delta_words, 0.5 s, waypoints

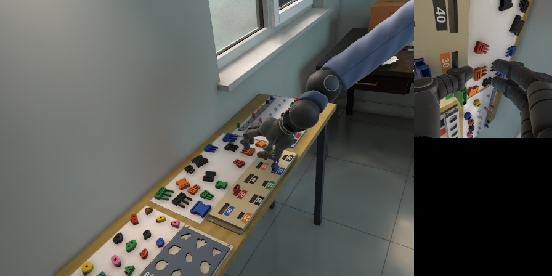R 74 601 858, -46 71 53, -62 -69 38, 29, tips 0 -26 177, 15 25 178, -15 25 178. Base. Camera 691, -8 53 85, 99 16 0

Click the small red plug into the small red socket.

R left 33 down 26 away 18 tipnear 16 cw 32 tipleft 34 open 1t500500501i500501500m500500500 B500500500
